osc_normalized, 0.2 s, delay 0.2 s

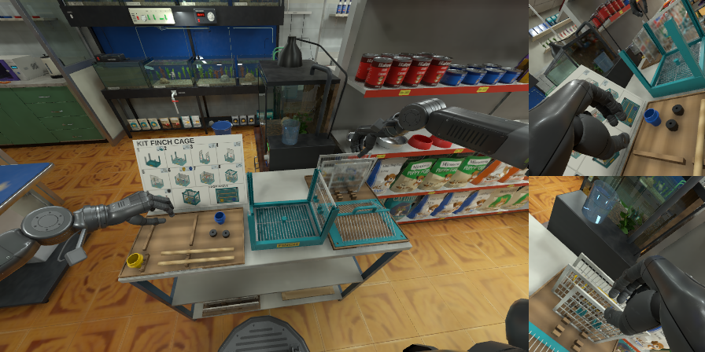R 576 -396 249, 5 2 -100, 98 20 6, 14, tips 15 32 124, 21 61 125, 4 61 125, -12 62 122, -28 64 109. L 405 265 173, 27 -39 -88, -50 72 -47, 16, tips 15 -31 125, 24 -62 125, 6 -62 125, -10 -40 66, -21 -39 60. Base. Head -5 43. Camera 74 -7 628, 73 -6 -68, -9 -100 0

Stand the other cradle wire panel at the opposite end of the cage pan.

[0.023, -0.025, -0.118, -0.005, 0.020, -0.032, 0.71, 0.000, 0.000, 0.000, 0.000, 0.000, 0.000, 0.000, 0.000, 0.000, 0.000, 0.000, 0.000, 0.000, 0.000, 0.000, 0.000, 0.000, 0.000, 0.000, 0.000, 0.000, 0.66, 0.000, 0.000, 0.000, 0.000, 0.000, 0.000, 0.000, 0.000, 0.000, 0.000, 0.000, 0.000, 0.000, 0.000, 0.000, 0.000, 0.000, 0.000, 0.000, 0.000]
